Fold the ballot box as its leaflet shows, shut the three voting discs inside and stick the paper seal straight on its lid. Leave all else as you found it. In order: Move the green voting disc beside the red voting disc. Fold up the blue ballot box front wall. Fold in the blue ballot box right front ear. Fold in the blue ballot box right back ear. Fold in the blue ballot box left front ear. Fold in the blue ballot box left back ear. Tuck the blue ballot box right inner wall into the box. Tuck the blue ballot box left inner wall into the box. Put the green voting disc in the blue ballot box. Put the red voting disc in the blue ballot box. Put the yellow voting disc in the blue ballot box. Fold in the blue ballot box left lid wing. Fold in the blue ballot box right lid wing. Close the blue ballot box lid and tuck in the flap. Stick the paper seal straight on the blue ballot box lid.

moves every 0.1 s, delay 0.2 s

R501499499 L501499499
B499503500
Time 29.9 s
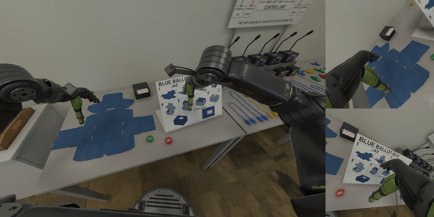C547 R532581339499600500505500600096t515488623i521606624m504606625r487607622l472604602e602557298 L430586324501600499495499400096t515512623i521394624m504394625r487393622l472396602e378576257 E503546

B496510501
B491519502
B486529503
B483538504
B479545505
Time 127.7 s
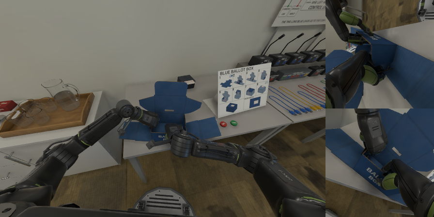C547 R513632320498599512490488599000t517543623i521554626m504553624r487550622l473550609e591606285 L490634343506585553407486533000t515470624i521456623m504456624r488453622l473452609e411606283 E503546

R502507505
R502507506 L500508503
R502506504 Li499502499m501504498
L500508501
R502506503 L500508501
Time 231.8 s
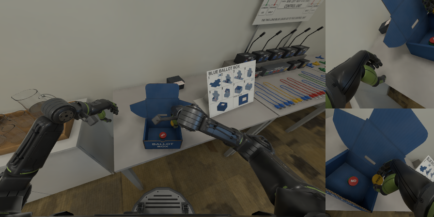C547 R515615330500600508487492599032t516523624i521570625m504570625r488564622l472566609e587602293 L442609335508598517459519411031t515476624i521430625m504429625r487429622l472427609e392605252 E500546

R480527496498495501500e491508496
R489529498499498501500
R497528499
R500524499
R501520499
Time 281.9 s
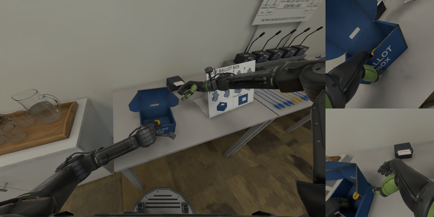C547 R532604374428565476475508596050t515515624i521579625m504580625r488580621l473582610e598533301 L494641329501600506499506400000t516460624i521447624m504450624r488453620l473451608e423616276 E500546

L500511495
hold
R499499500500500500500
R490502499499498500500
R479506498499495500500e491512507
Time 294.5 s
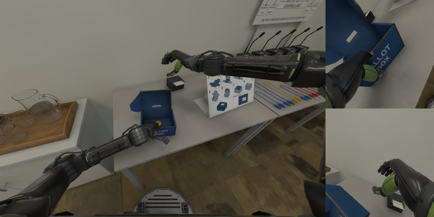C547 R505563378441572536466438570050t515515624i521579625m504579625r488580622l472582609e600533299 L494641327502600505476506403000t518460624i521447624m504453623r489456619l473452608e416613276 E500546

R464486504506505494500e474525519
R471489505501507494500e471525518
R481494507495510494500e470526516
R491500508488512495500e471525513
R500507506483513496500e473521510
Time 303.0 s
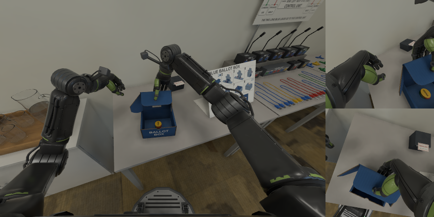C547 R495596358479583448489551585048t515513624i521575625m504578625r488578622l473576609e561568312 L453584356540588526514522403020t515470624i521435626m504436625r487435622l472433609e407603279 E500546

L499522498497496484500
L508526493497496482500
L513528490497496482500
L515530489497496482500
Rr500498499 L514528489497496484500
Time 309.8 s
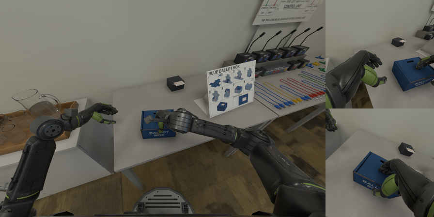C547 R499619329472596502488494599060t515509624i521584625m504584625r488586621l473587609e590597295 L446604331565573520512517402040t515481625i521426626m504426625r487425622l472423609e400616237 E500546

R501497498
R501496499
R501494500r500501501
R501493500r501504500
Rr501504500
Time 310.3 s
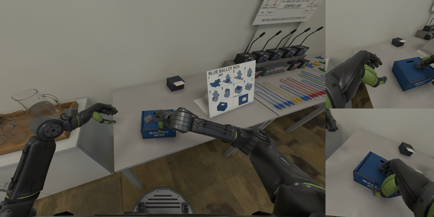C547 R499618328472596501488495599060t515509624i521584625m504584625r487580621l473587609e589597296 L446604331565573520512517402040t515481625i521426626m504426625r487425622l472423609e400616237 E500546

hold
hold
R502489497r500501500
R502479494
R501474493
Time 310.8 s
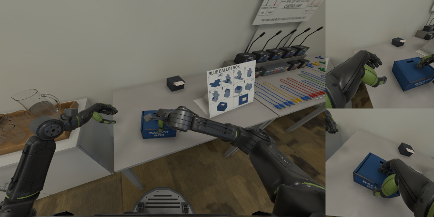C547 R499617328472596501488495599060t515509624i521584625m504584625r488584622l473587609e589596296 L446604331565573520512517402040t515481625i521426626m504426625r487425622l472423609e400616237 E500546

R501477494
R501485496
hold
hold
hold
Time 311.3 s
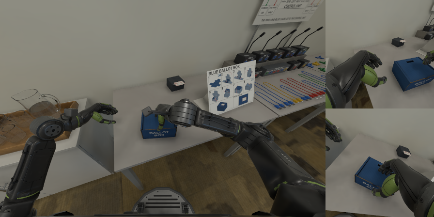C547 R500607326472596502488495599060t515509624i521584625m504584625r488585622l473587609e587592299 L446604331565573520512517402040t515481625i521426626m504426625r487425622l472423609e400616237 E500546

Lt500501500i500499500
Lt500507501i499491501m500509497r500505498l500501500
Lt500518501i497480501m501522480r501520487l503515496
Lt500526499i495476499m502529461r502534464l506533481
Lt500524497i495479497m502520456r502528455l506534463
Li497488497r502513464l503520459
Lm501501490r501502483l501506471
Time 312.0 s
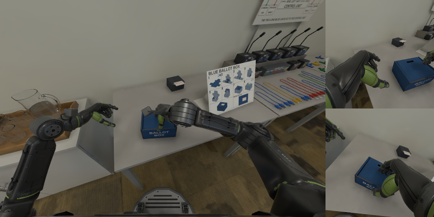C547 R500607326472596502488495599060t515509624i521584625m504584625r488585622l473587609e587592299 L446604331565573520512517402059t515502625i517403626m505453595r489455597l477449598e400616237 E500546

Lm500500496l500501489
Lm500500498r500499495l500500495
hold
Lr500500498
Lr500500499
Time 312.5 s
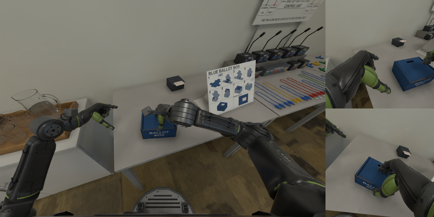C547 R500607326472596502488495599060t515509624i521584625m504584625r488585622l473587609e587592299 L446604331565573520512517402071t515512623i515396624m506457574r490460568l478462561e400616237 E500546

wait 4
L486495502504499505500t500484502i500511501
L470492505509497511500t500483502i500512501
L463491506510497513500t500485501i500513500
R501499499 L464492507510497513500t500490500i500511500
L465492507510496513500t500489500i500512500
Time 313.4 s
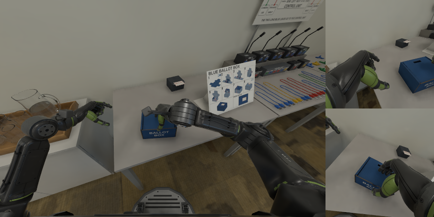C547 R500607326472596502488495599060t515509624i521584625m504584625r488585622l473587609e587592299 L435602334555578530512528405049t515496625i515409625m506457574r490460567l478461560e397613235 E500546

L465492507510496513500t500487500i500512500
L464492507510497513500t500489500i500511500
L464491507510497514500t500491500i500512500
L465492506510496513500t500492500i500505500
L465493506510496513500t500498500i500505500
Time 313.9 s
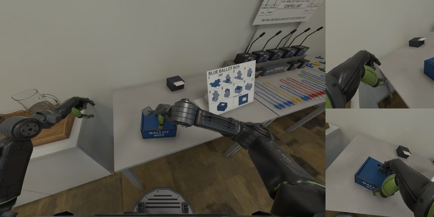C547 R500607326472596502488495599060t515509624i521584625m504584625r488585622l473587609e587592299 L415598338533582547508547412024t515480625i515427626m506457574r490460566l478461560e394610231 E500546

L465493507510496513500t500499500i500501500
L464492507510496513500t500495499i500508499m500500499r500500499l501500499
L464492507509497513500t500499500i500501500m500499500l501500500e499499499
L467493507509497512500t500498500e499499500
L480495504506497508500m500500501
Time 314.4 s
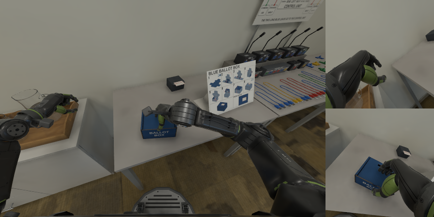C547 R500607326472596502488495599060t515509624i521584625m504584625r488585622l473587609e588592299 L394595343510577563500563422014t515474624i515434625m506457573r490460566l479461559e393609229 E500546

L494498500
hold
hold
hold
B501497500
B503491500
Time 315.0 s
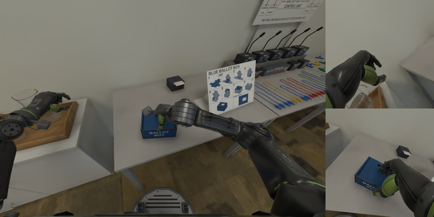C547 R500607326472596502488495599060t515509624i521584625m504584625r488585622l473587609e588592299 L388594344503574567497567426016t515475625i516432626m506457574r490460566l479461560e392609228 E500546

B505483500
B507476500
B509470500
B510464499
B512458499
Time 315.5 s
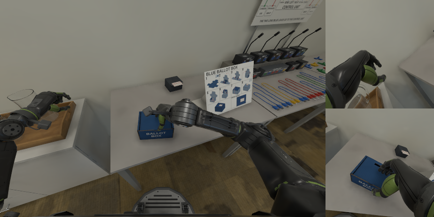C547 R501607326472596502488495599060t515509624i521584625m504584625r488585622l473587609e591592300 L389594344503574567497567426016t515475625i516432626m506457574r490460566l479461560e395609229 E500546

B514452500
B515447500
B516443499
B518440499
B519437500
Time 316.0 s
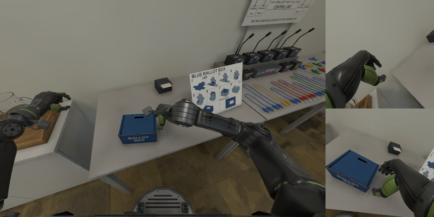C547 R500607326472596502488495599060t515509624i521584625m504584625r488585622l473587609e592592300 L389594344503575567497567426016t515475625i516432626m506457574r490460566l479461560e396609229 E500546

B519434500
B520431499
B520430499
B520430499
B520430499
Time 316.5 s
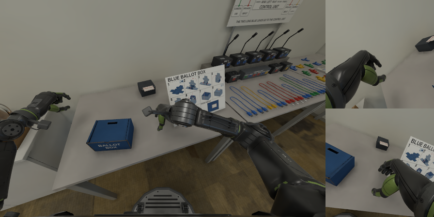C547 R500607326472596502488495599060t515509624i521584625m504584625r488585622l473587609e592592300 L389594344503574567497567426016t515475625i516432626m506457574r490460566l479461560e397609230 E500546

B520431499
B520433500
B519435500
B518438499
B517441499
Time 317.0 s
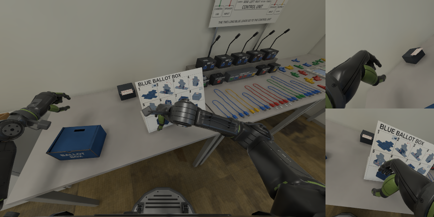C547 R500607326472596502488495599060t515509624i521584625m504584625r488585622l473587609e587592299 L388594344503575567497567426016t515475625i516432626m506457574r490460566l479461560e392609228 E500546

B516445500
B515450500
B513456499
B511461499
L499499499 B509467500
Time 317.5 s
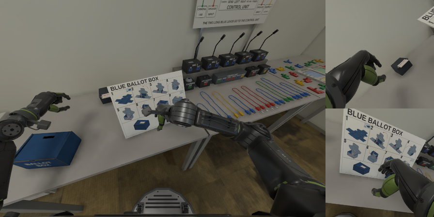C547 R499607326472596502488495599060t515509624i521584625m504584625r488585622l473587609e587592299 L388594344503575567497567425016t515475625i516432626m506457574r490460566l479461560e392609228 E500546

B508473500
B506479500
B504487500
B502494500
hold
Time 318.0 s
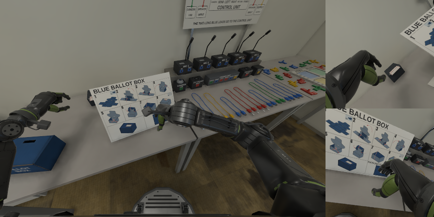C547 R499607326472596502488495599060t515509624i521584625m504584625r488585622l473587609e587592299 L388594344503575567497567425016t515475625i516432626m506457574r490460566l479461560e392609228 E500546

hold
hold
hold
hold
L498513516503496500500
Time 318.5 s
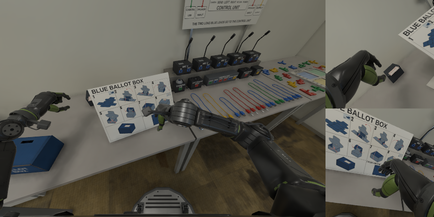C547 R500607326472596502488495599060t515509624i521584625m504584625r488585622l473587609e588592299 L388594344503575567498567426016t515475625i516432626m506457574r490460566l479461560e393609228 E500546

L494528533505492501500
L493535540506491501500
L494534540507491501500
L494534540507490501500
L495531537506491501500
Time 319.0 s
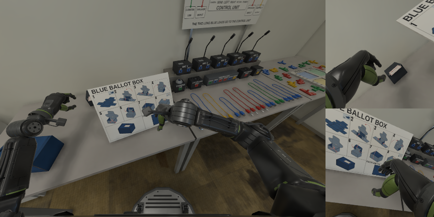C547 R500607326472596502488495599060t515509624i521584625m504584625r488585622l473587609e588592299 L385605358496570572504572430016t515475625i516432626m506457574r490460566l479461560e401616239 E500546

L498519523504494501500
L500506508
hold
hold
L501499499
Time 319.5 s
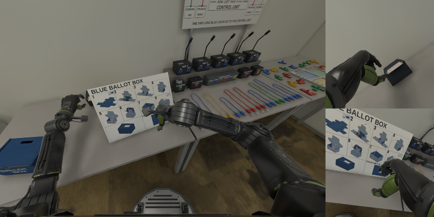C547 R500607326472596502488495599060t515509624i521584625m504584625r488585622l473587609e587592299 L383616371487565575511576436016t515475625i516432626m506457574r490460566l479461560e408620248 E500546

hold
L502503504504501501500
L502511512510501502500
L501518517514500502500
L500519517515500502500
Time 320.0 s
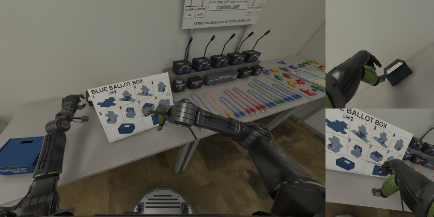C547 R500607326472596502488495599060t515509624i521584625m504584625r488585622l473587609e587592299 L383617372487561578510579440016t515475625i516432626m506457574r490460566l479461560e405618248 E500546

L498514514511500502500
L497505511506500501500
L499500510
L499499510
L499500510
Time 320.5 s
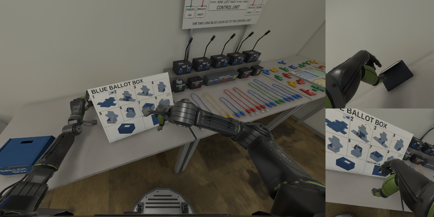C547 R500607326472596502488495599060t515509624i521584625m504584625r488585622l473587609e588592299 L382624381486545588507589455016t515475625i516432626m506457574r490460566l479461560e399610256 E500546

L499500510
L499499507
L500498503
hold
hold
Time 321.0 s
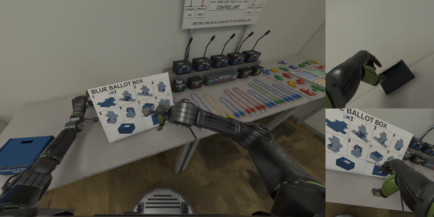C547 R500607326472596502488495599060t515509624i521584625m504584625r488585622l473587609e588592299 L381625386486545588507589455016t515475625i516432626m506457574r490460566l479461560e399608261 E500546

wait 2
Lt500494500i500506500
hold
Lt500494500i500506500
Lt500495500i500506500
Lt500495500i500506500
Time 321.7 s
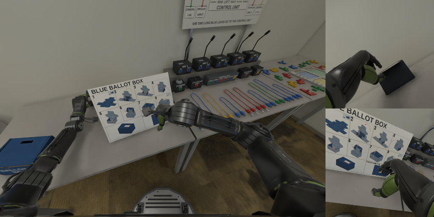C547 R500607326472596502488495599060t515509624i521584625m504584625r488585622l473587609e588592299 L381625386486545588507589455007t515469625i516437626m506457574r490460566l479461560e400608261 E500546

Lt500495500i501506500
Lt500494500i501507500
Lt500494500i501506500
Lt500494499i501506499
Lt500496498i501505498
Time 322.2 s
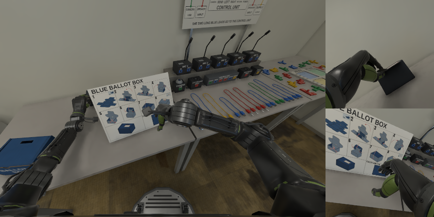C547 R500607326472596502488495599060t515509624i521584625m504584625r488585622l473587609e588592299 L381625386486545588507589455000t515462625i516446626m506457574r490460566l479461560e400608261 E500546

Lt500493497i501508497m500500498r500499498l500499498
Lt500491497i501509497m500500497r500500497l500500497
Li501508497m500500497r500500497l501500497
Lm500500497r500500497l501500497
Lt501491497m500500497r500500497
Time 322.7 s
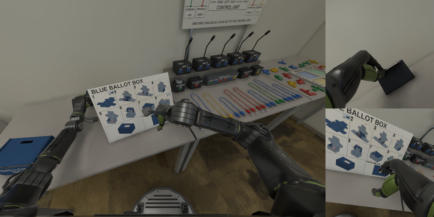C547 R500607326472596502488495599060t515509624i521584625m504584625r488585622l473587609e588592299 L381625386486545588507589455000t515461624i517449625m506457572r490460563l479461557e400608261 E500546

Lm500500497r500500497l500500498
Lm500500497r500500497l500500498
hold
Lm500500497r500499497l500499498
L500497499
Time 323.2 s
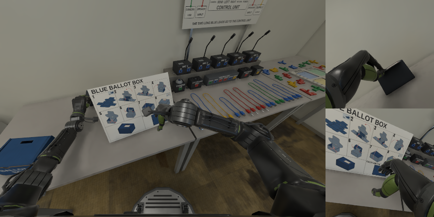C547 R500607326472596502488495599060t515509624i521584625m504584625r488585622l473587609e588592299 L381625386486545588507589455000t515460624i517449625m506456567r491460559l479461554e400608261 E500546

Lm500500497l500499498
Lm500499498r499499499l500499499
hold
hold
L501494498m500499499r500498499l500499499
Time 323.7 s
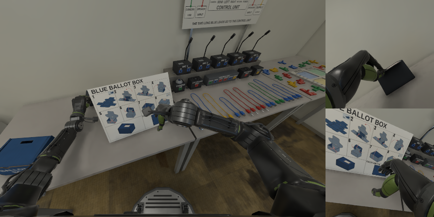C547 R500607326472596502488495599060t515509624i521584625m504584625r488585622l473587609e587592299 L381625386486545588507589455000t516460624i517449625m506456564r490459557l478459551e399608261 E500546

L501491497
L501490496
L501488495
L501485494e495498494
L501482492
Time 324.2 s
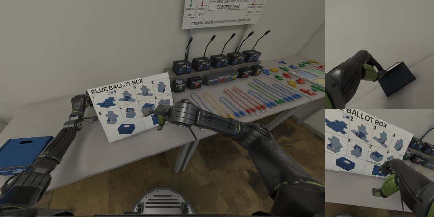C547 R500607326472596501488495599060t515509624i521584625m504584625r488585622l473587609e588592298 L381623386486546588508589455000t516462625i517450625m506455563r490457556l478458551e399609259 E500546

L501476491t500486496i501504499
L501471490
L503470490
L504481493t502493497i501507497
L502488497t502495498m500501501r500500501l501500501
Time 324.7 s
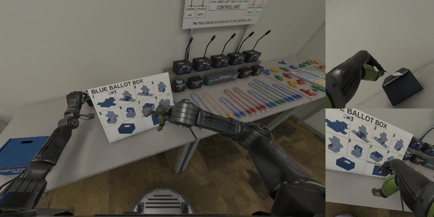C547 R500606326472596502488495599060t515509624i521584625m504584625r488585622l473587609e588592299 L382612383486545588507589455000t514459624i517448626m506455563r490457556l478458551e399610255 E500546

hold
Lt503494498i501506498m500501502l500501502
Lt503493498m500500501r500501501l500501501
L501496498
L501489492i500507498
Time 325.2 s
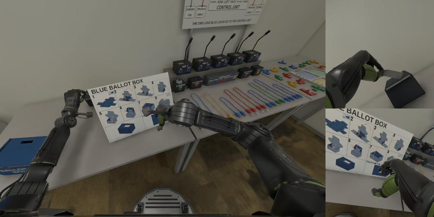C547 R500607326472596502488495599060t515509624i521584625m504584625r488585622l473587609e588592299 L382610382486545588507589455000t515460624i517449625m506456564r490457557l478459552e399611254 E500546

L502482484
L503479475497502500500t503492498r500499499
L504480469494505500500
L506482464493506500500t503490497m500500499l500499499
L507484461493507500500
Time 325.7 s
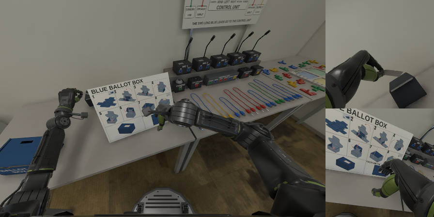C547 R500607326472596502488495599060t515509624i521584625m504584625r488585622l473587609e587592299 L382603374488548587506588453000t515461625i517450625m506456564r490458557l478459552e402615250 E500546

L508485459492507499500m500499499
L508485458492507499500r499500499
L509486458492507499500
L509486461492507499500
L507490476495505500500
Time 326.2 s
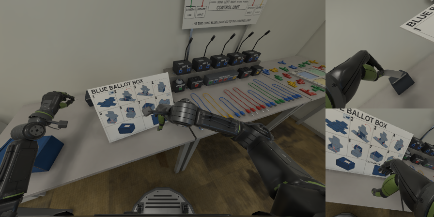C547 R500607326472596502488495599060t515509624i521584625m504584625r488585622l473587609e588592299 L386596353498560580501580440000t515460625i517450625m506455563r490457556l478458551e396613232 E500546

L503496492
L501499499
hold
hold
B499503500
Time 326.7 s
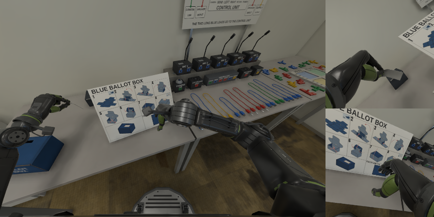C547 R500607326472596502488495599060t515509624i521584625m504584625r488585622l473587609e588592299 L388593344502565576497576436000t515460625i517450625m506455563r489457556l478458551e392607222 E500546

B498508500
B496515500
B494521500
B492526500
B491531500
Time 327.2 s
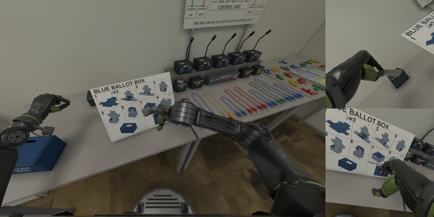C547 R499607326472596501488495599060t515509624i521584625m504584625r488585622l473587609e588592299 L388593344502565576497576435000t515460625i517450625m506455563r489457556l478458551e392607222 E500546

Lt504490497m500500499 B490537500
B488542500
B487546500
B486550500
B485553500
